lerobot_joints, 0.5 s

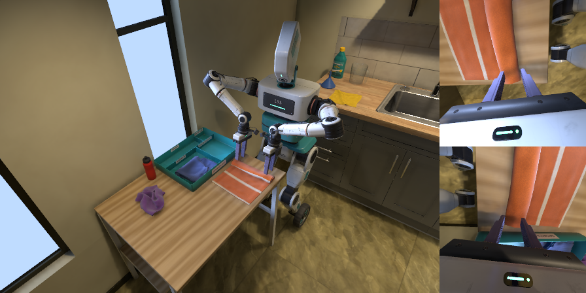R joints 119 24 -128 127 -96 56 10, 376 -107 61, 21 0 -98, 98 -1 21, 45. L joints 108 29 -116 127 79 -68 9, 376 99 62, 21 -1 -98, -98 0 -21, 45. Torso joints 330. Base. Camera 1356 675 1132, -56 -55 -62, -65 75 -7
{"right_j1.pos": 119.3, "right_j2.pos": 24.2, "right_j3.pos": -128.4, "right_j4.pos": 127.3, "right_j5.pos": -95.9, "right_j6.pos": 56.0, "right_j7.pos": 9.9, "right_grip.pos": 35, "left_j1.pos": 107.9, "left_j2.pos": 29.4, "left_j3.pos": -116.5, "left_j4.pos": 126.9, "left_j5.pos": 79.4, "left_j6.pos": -67.7, "left_j7.pos": 8.6, "left_grip.pos": 35, "t1.pos": 329.5, "forward.pos": 0.0, "left.pos": 0.0, "turn_left.pos": 0.0}

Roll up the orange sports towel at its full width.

{"right_j1.pos": 112.1, "right_j2.pos": 24.1, "right_j3.pos": -128.3, "right_j4.pos": 125.9, "right_j5.pos": -103.7, "right_j6.pos": 57.4, "right_j7.pos": 12.7, "right_grip.pos": 33, "left_j1.pos": 103.7, "left_j2.pos": 28.0, "left_j3.pos": -119.5, "left_j4.pos": 125.7, "left_j5.pos": 73.2, "left_j6.pos": -66.0, "left_j7.pos": 10.6, "left_grip.pos": 33, "t1.pos": 329.6, "forward.pos": 0.0, "left.pos": 0.0, "turn_left.pos": 0.0}
